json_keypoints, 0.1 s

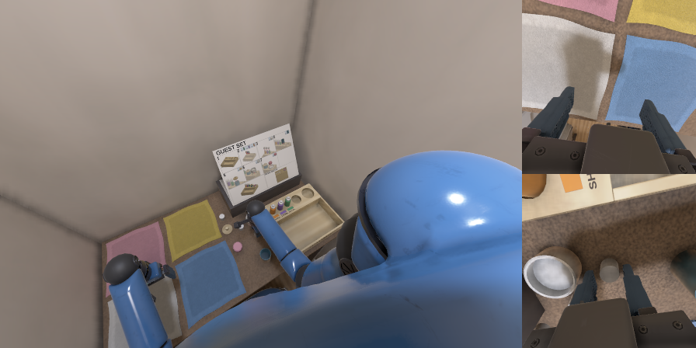R 416 -191 40, 0 0 -100, -100 0 0, 39. L 377 237 163, 0 0 -100, 1 -100 0, 94. Base. Camera 97 -37 927, 55 -31 -78, -49 -87 0
{"right": {"points": [416.5, -191.7, 160.5, 445.8, -191.4, 40.5, 386.9, -191.6, 40.5]}, "left": {"points": [377.1, 236.3, 282.8, 377.5, 179.6, 162.7, 376.7, 293.6, 162.9]}, "base": [0.0, 0.0, 0.000]}

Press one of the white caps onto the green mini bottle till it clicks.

{"right": {"points": [416.0, -191.5, 145.2, 445.9, -191.3, 25.3, 387.0, -191.6, 25.1]}, "left": {"points": [377.2, 236.3, 282.8, 377.6, 179.6, 162.7, 376.8, 293.6, 162.9]}}
